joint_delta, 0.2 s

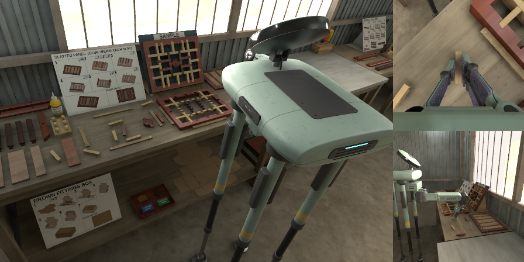R joints 79 106 -93 95 -55 103 -131, 596 -215 39, -36 23 -90, 53 85 0, 13. Torso joints 578. Base. Camera -547 612 861, 70 -34 -63, -35 -93 11

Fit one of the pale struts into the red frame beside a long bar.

R500521532513521522497488 B500500500
